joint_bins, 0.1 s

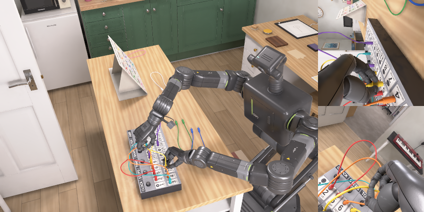R joints 116 20 -92 64 75 -74 47, 694 -109 199, 0 0 -100, 100 -1 0, 0, tips 18 39 107, 19 52 108, 7 45 62, -10 43 56, -22 42 51. L joints 104 25 -98 86 103 -25 -65, 625 -56 97, 66 -25 -71, 26 96 -10, 4, tips 15 -36 124, 24 -54 125, 6 -55 125, -10 -43 56, -22 -42 51. Torso joints 177. Base. Camera 1051 780 1213, -34 -70 -63, -87 49 -6

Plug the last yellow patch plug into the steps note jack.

127 128 128 129 127 129 129 1 128 128 128 128 128 128 128 128 128 128 128 128 128 128 128 127 128 128 127 128 128 127 0 128 128 128 128 128 128 128 128 128 128 128 128 128 128 128 128 128 128 128
